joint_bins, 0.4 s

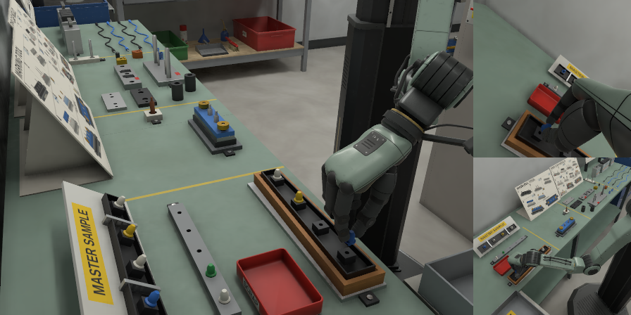R joints 20 20 99 -31 -89 42, 608 -291 968, 3 -8 -100, 35 -93 8, 0, tips 19 41 148, 22 67 150, 8 54 76, -13 52 67. Torso joints 709. Base. Camera 1181 -484 1416, -88 2 -48, 3 100 0

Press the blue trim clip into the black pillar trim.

128 128 127 128 128 128 0 128 128 128 128 128 128 128 128 128 128 128 128 128 128 128 128
